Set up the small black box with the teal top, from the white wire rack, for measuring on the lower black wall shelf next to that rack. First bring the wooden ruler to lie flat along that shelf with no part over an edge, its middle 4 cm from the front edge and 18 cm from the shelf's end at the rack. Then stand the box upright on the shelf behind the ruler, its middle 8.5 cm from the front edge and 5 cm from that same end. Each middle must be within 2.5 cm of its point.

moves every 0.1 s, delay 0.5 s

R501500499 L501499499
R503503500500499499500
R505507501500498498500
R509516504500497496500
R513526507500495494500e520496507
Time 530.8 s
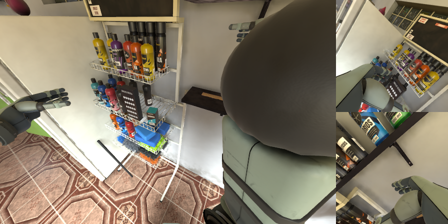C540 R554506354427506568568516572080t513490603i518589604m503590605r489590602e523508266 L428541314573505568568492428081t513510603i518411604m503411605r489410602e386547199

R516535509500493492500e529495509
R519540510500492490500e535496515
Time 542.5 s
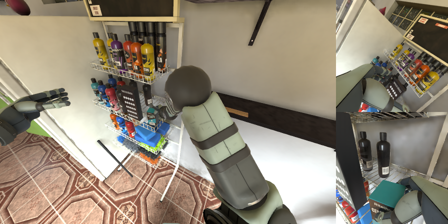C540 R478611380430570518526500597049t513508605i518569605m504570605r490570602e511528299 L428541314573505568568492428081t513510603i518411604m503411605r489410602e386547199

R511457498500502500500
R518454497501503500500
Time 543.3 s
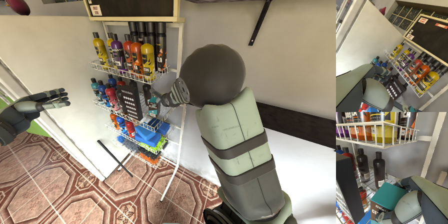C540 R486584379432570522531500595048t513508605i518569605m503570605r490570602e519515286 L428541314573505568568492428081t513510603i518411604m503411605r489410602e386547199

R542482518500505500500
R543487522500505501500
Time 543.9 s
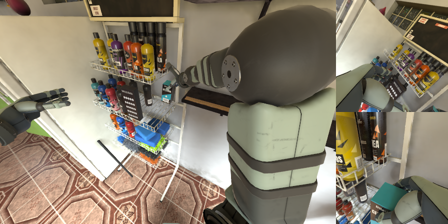C540 R509565385435570530542500591048t513508605i518569605m503570605r490570602e531509280 L428541314573505568568492428081t513510603i518411604m503411605r489410602e386547199

R541505512500502500500
R533509508t502514499m500497500
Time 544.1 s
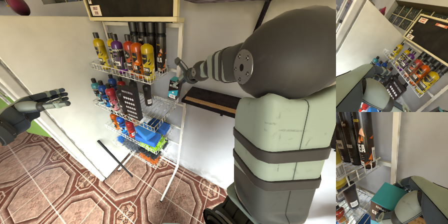C540 R519563391436569532545500589048t513508605i518569605m503570605r490570602e536510283 L428541314573505568568491428081t513510603i518411604m503411605r489410602e386547199

R522509504
R512506501
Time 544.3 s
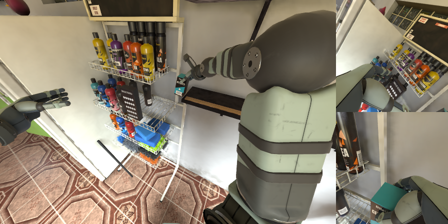C540 R526563394437569534547500588048t513508605i518569605m503570605r490570602e541511287 L428541314573505568568491428081t513510603i518411604m503411605r489410602e386547199

R505502499
R502500499
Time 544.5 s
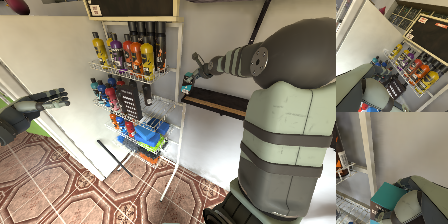C540 R537564398437570535549500587048t513508605i518569605m503570605r490570602e546512290 L428541314573505568568492428081t513510603i518411604m503411605r489410602e385547199

hold
hold
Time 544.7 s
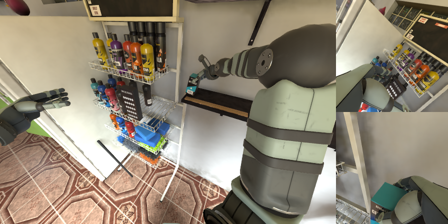C540 R541566399437570535549500587048t513508605i518569605m503570605r490570602e550513292 L428541314573505568568492428081t513510603i518411604m503411605r489410602e385547198

hold
hold
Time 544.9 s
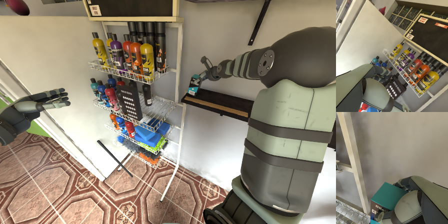C540 R542567399437570535549500587048t513509605i518569605m503570605r490570602e551513293 L428541314573505568568492428081t513510603i518411604m503411605r489410602e385547198

R500499498
R499499497
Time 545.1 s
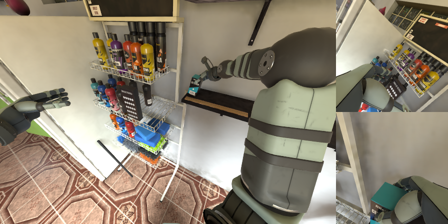C540 R542567399437570535549500587048t513509605i518569605m503570605r490570602e551514293 L428541314573505568568492428081t513510603i518411604m503411605r489410602e386547199

hold
hold
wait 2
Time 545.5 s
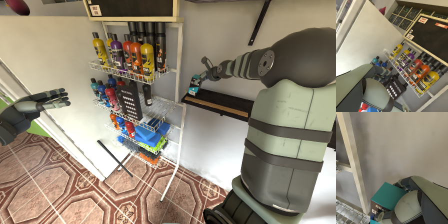C540 R542567399437570535549500587048t513509605i518569605m503570605r490570602e551514293 L428541314573505568568492428081t513510603i518411604m503411605r489410602e385547199

R500499499499500498500
R500499499498500495500
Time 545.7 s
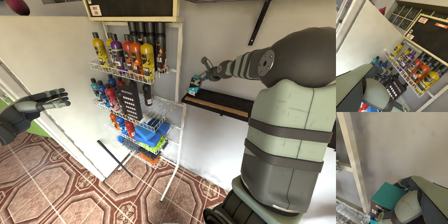C540 R542567399437570535549500587048t513509605i518569605m503570605r490570602e551513293 L428541314573505568568492428081t513510603i518411604m503411605r489410602e386547199

R499499499498500493500
R499499498499500493500
R499500498499500495500
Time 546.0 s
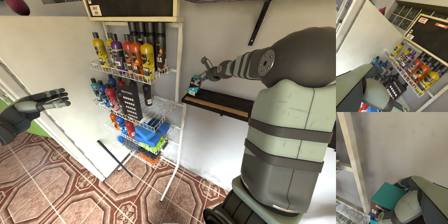C540 R542567399438570535549500587048t513509605i518569605m503570605r490570602e551513293 L428541314573505568568492428081t513510603i518411604m503411605r489410602e385547199

R500501498498500496500
R501502499
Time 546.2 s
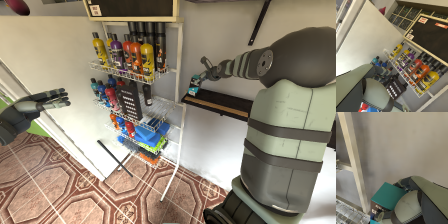C540 R542567399441573534549499587048t513509605i518569605m503570605r490570602e549513293 L428541314573505568568492428081t513510603i518411604m503411605r489410602e385547199

R501503499500500499500
R501504499t500514499i499492500r501498500e495503504
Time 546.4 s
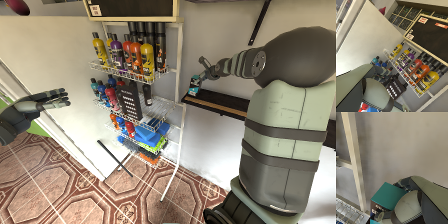C540 R542567399445576533549497587048t513509605i518569605m503570605r490570602e547513293 L428541314573505568568492428081t513510603i518411604m503411605r489410602e386547199

R500504499
R500499499
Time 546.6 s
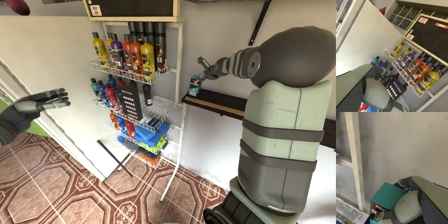C540 R542568399447578532549497587048t513509605i518569605m503570605r490570602e545513293 L428541314573505568568492428081t513510603i518411604m503411605r489410602e386547199

hold
hold
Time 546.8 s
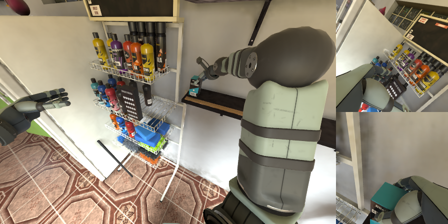C540 R542569399447578532549497587048t514509605i518569605m503570605r490570602e545513293 L428541314573505568568492428081t513510603i518411604m503411605r489410602e386547199

hold
hold
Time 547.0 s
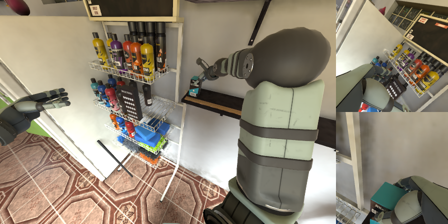C540 R542569399447578533549497587048t514509605i517570605m503570605r490570602e544514294 L428541314573505568568492428081t513510603i518411604m503411605r489410602e386547199

hold
Rt499511499i500493500
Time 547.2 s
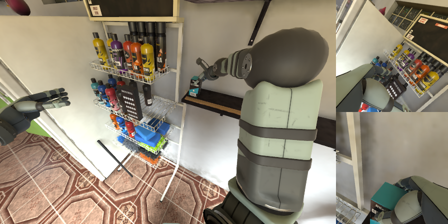C540 R542568399447578532549497587048t514509605i517570605m503570605r490569602e544514294 L428541314573505568568492428081t513510603i518411604m503411605r489410602e386547199

Rt500504500i500497500m500499500r500499500
Rt500499500i500501500m500501500r500501500
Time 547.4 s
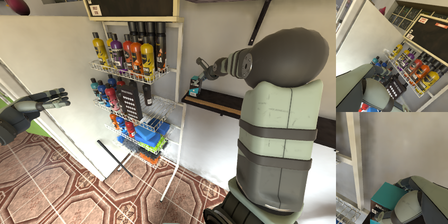C540 R542568399447578532549497587048t513509605i517570605m503570605r490569602e544514293 L428541314573505568568492428081t513510603i518411604m503411605r489410602e386547199

hold
Ri500501500m500501500r500502500
Rt500499500i500501500m500501500
Rt500498500i500503500m500503500r500503500
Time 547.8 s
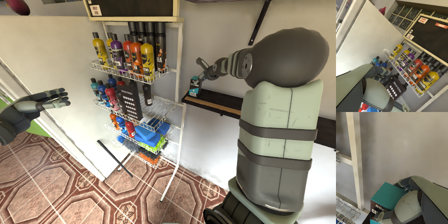C540 R542568399447578532549497587051t513507605i517571605m503570605r490570602e544514293 L428541314573505568568492428081t513510603i518411604m503411605r489410602e386547199

Rt500496500i500504500m500504500r500504500
Rm500504500
Rt500498500r500503500
R501499498t500498500i500502500m500502500r500503500
R504498497t499495500i500505500m500505500r499506500
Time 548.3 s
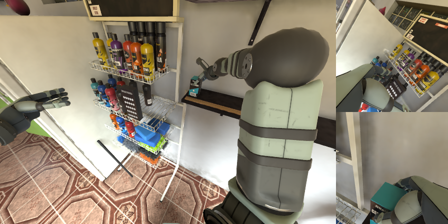C540 R542569399447578532549497587053t513506605i517572605m503572605r490572602e544514293 L428541314573505568568492428081t513510603i518411604m503411605r489410602e386547199

R508495495t499492500i500508500m500508500r499508500
R515491491t500490499i500509500m500510500r500509500
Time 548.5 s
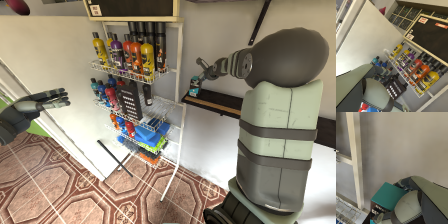C540 R542569399447578532549497587057t513504605i517574606m503574605r490574602e544514293 L428541314573505568568492428081t513510603i518411604m503411605r489410602e386547199

R521488486m500508500r500507500
R527485481t500496499i500504499r500505500e507494488
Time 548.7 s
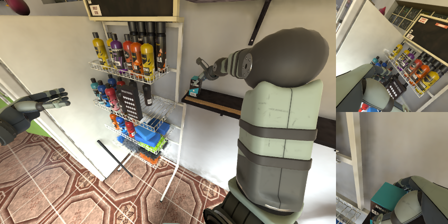C540 R542569399447578532549497587060t513503605i517575605m503575605r490575602e544514293 L428541314573505568568492428081t513510603i518411604m503411605r489410602e386547199

R531484477e500495490
R528485476e495496492
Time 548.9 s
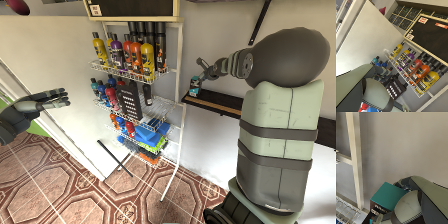C540 R543568398447578532549497587065t513500605i517578606m503578605r490579602e545513293 L428541314573505568568492428081t513510603i518411604m503411605r489410602e386547199

R522489478e493497495
R514493484e495499498
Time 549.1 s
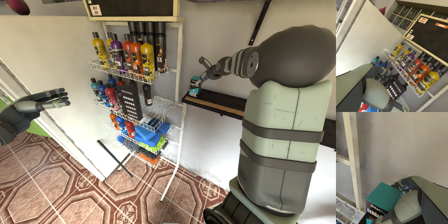C540 R546566396447578532549497587078t513494604i517585605m503584605r490584602e547512290 L428541314573505568568492428081t513510603i518411604m503411605r489410602e386546198

R508495491e497500500
R505498495e497501502
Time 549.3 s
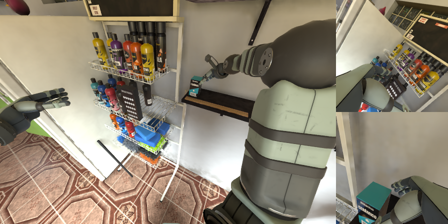C540 R552563392447578532549497587080t513492604i517586605m503587605r490587602e547511287 L428541314573505568568492428081t513510603i518411604m503411605r489410602e385547199

R503499497e496501503
Re497501503
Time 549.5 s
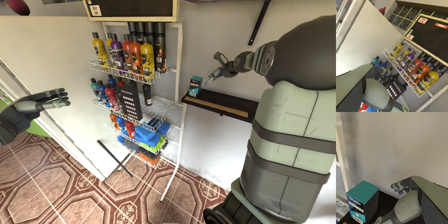C540 R559560386447578532549497587080t513491604i517584606m503587605r490588602e546510286 L428541314573505568568492428081t513510603i518411604m503411605r489410602e385547199

hold
hold
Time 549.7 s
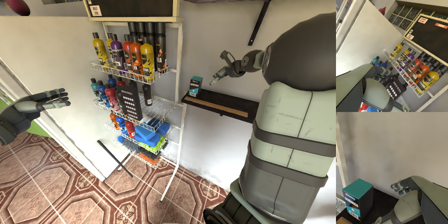C540 R561559384447578532549497587080t513491604i517584606m503587605r490588602e545510286 L428541314573505568568492428081t513510603i518411604m503411605r489410602e386547199

hold
hold
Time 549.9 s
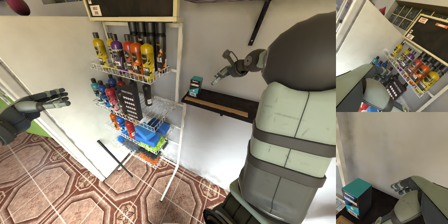C540 R562558383447579532549497587080t513491604i517584606m503587605r490588602e545510286 L428541314573505568568492428081t513510603i518411604m503411605r489410602e386547199

hold
hold
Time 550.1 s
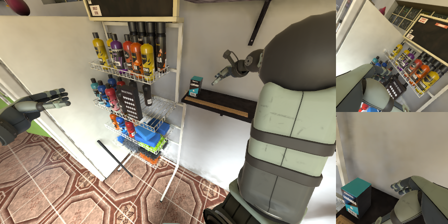C540 R562559383447579532549497587080t513491604i517584606m503587605r490588602e544510286 L428541314573505568568492428081t513510603i518411604m503411605r489410602e385547199

hold
hold
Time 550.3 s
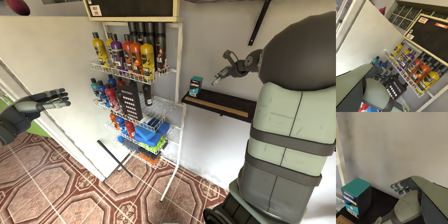C540 R562558383447579532549497587080t513491604i517584606m503587605r490588602e544510286 L428541314573505568568492428081t513510603i518411604m503411605r489410602e386547199

hold
hold
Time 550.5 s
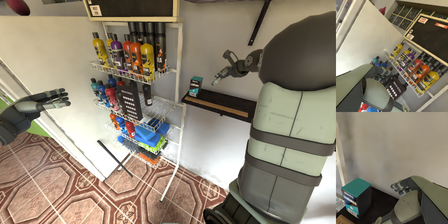C540 R562558383447579532549497587080t513491604i517584606m503587605r490588602e544510286 L428541314573505568568492428081t513510603i518411604m503411605r489410602e386547199

hold
hold
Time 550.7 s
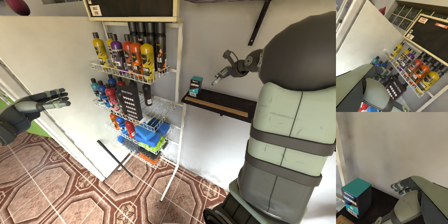C540 R561558383447579532549497587080t513491604i517584606m503587605r490588602e544510286 L428541314573505568568492428081t513510603i518411604m503411605r489410602e386547199

hold
hold
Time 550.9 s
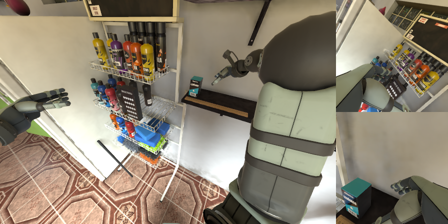C540 R561558383447579532549497587080t513491604i517584606m503587605r490588602e544510286 L428541314573505568568492428081t513510603i518411604m503411605r489410602e386547199

done
